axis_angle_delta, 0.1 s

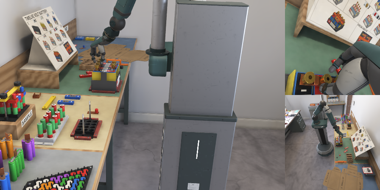R 347 462 961, 0 0 -100, 55 84 0, 17, tips 15 24 125, 15 69 125, 6 43 75. Base. Camera -1255 207 1431, 93 1 -37, 3 -100 4

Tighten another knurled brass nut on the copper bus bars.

position: 0.1 0.0 -0.7; rotation: 0.58 -0.81 0.12 0.3; gripper: 1.7; thumb: 0.0 0.0 0.0; index: 0.0 0.0 0.0; middle: 0.0 0.0 0.0
base: 0.0 0.0 0.0
